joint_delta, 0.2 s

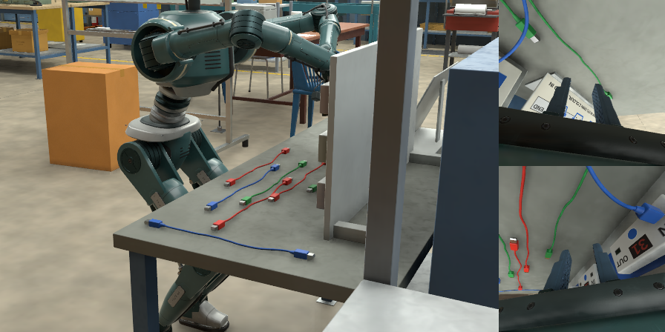R joints 106 7 -124 73 -90 78 -60, 580 -116 106, 27 -39 -88, 83 55 1, 34. L joints 105 28 -116 104 -106 83 -57, 503 165 103, 34 33 -88, -71 70 -1, 34. Torso joints 310. Base. Camera 1144 -1762 555, -44 85 -29, 89 46 0

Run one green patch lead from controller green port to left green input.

R484491496473520528565500 L493499501499515524559500 B500500500
